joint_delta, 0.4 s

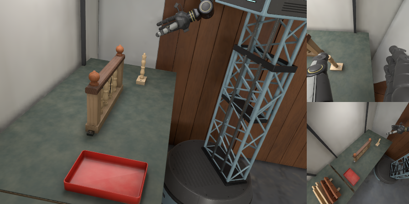R joints 89 64 9 145 -47 -66 60, 339 -363 277, 78 -29 -55, -37 -93 -3, 152, tips 0 -92 176, 30 90 178, 0 90 178, -30 90 178. Torso joints 809. Camera 772 954 571, -28 -83 -49, -96 25 13

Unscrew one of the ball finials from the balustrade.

R488490511502525515513495t500507500i500493500m500493500r500493500
